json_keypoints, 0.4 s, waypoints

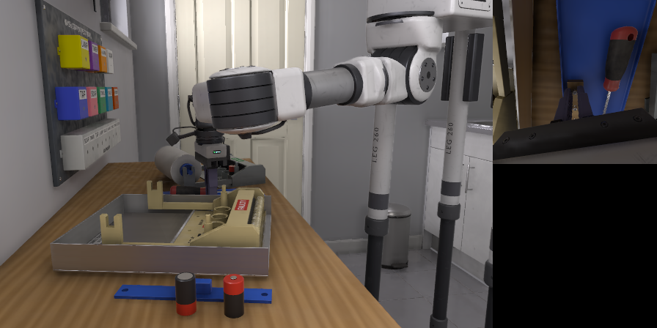R 505 -310 32, -1 0 -100, -11 -99 0, 11. Base. Camera 861 564 278, -45 -87 -19, -89 46 -1
{"arm": {"points": [505.9, -309.7, 151.5, 506.2, -294.4, 31.5, 502.9, -325.5, 31.6]}, "base": [0.0, 0.0, 0.000]}

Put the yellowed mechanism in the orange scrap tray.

{"arm": {"points": [506.3, -310.0, 157.7, 506.8, -291.0, 37.7, 502.6, -329.3, 37.8]}}
